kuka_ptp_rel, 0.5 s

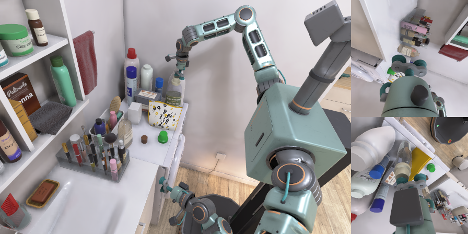R joints 144 37 20 97 55 -36 85, 522 -416 1154, -1 0 -100, -77 63 0, 40. L joints 49 66 68 138 -54 31 -54, 439 199 1018, 87 -42 -26, 24 -11 97, 40. Torso joints 791. Camera 386 598 1736, 9 -75 -66, -97 -23 13

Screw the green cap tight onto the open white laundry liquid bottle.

R: PTP_REL {A1 -0.15, A2 -8.04, A3 7.36, A4 8.14, A5 -3.95, A6 0.36, A7 -5.09}
L: PTP_REL {A1 0.16, A2 -0.16, A3 0.06, A4 -0.17, A5 0.21, A6 0.23, A7 0.23}
